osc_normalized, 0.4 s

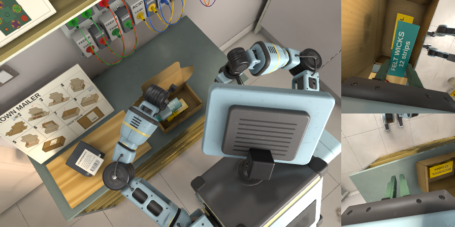R 454 -214 116, 0 18 -98, 4 98 18, 10. L 528 73 119, 0 0 -100, -100 5 0, 44. Base. Camera 219 204 1165, 26 -15 -95, -61 -79 -4

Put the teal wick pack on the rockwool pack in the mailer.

[0.000, 0.000, 0.000, 0.000, 0.000, 0.000, 0.82, 0.013, -0.230, -0.330, 0.003, -0.006, 0.018, 0.29, 0.000, 0.000, 0.000]
